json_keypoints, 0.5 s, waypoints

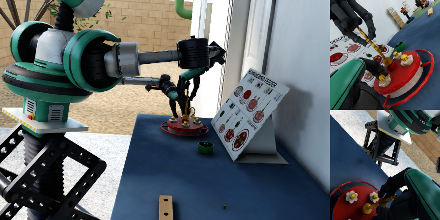R 475 -234 146, -3 1 -100, -86 51 3, 13, tips 14 32 125, 24 59 125, 6 60 125, -10 40 66, -21 39 60. L 520 -169 37, -14 -49 -86, 26 82 -51, 64, tips 15 -11 124, 24 -89 125, 6 -90 125, -10 -43 56, -22 -42 50. Base. Camera -546 -1076 463, 70 66 -27, 70 -71 7
{"right": {"points": [478.4, -235.7, 266.0, 488.9, -242.6, 145.5, 460.2, -225.6, 146.6], "thumb": [14.4, 31.5, 124.7], "index": [23.6, 59.4, 125.4], "middle": [6.0, 60.4, 125.2], "ring": [-10.0, 40.0, 66.2], "little": [-21.2, 38.7, 59.8]}, "left": {"points": [536.9, -110.0, 139.8, 530.8, -134.7, 15.3, 509.3, -203.3, 58.0], "thumb": [15.2, -10.9, 124.2], "index": [23.8, -89.2, 125.0], "middle": [6.3, -89.8, 124.7], "ring": [-10.0, -42.9, 55.9], "little": [-21.9, -42.0, 50.5]}, "base": [0.0, 0.0, 0.000]}

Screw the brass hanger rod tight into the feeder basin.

{"right": {"points": [477.2, -237.1, 265.8, 476.6, -244.0, 145.6, 474.2, -224.1, 146.1], "thumb": [16.4, 50.2, 118.3], "index": [22.5, 52.0, 123.1], "middle": [6.1, 52.2, 121.7], "ring": [-10.0, 39.9, 60.9], "little": [-20.2, 39.8, 54.9]}, "left": {"points": [537.2, -110.4, 133.4, 528.7, -140.5, 12.7, 511.4, -196.7, 47.1], "thumb": [15.9, -19.8, 124.1], "index": [21.6, -79.5, 125.0], "middle": [7.3, -80.2, 124.2], "ring": [-10.4, -42.4, 56.0], "little": [-21.3, -41.2, 51.1]}}
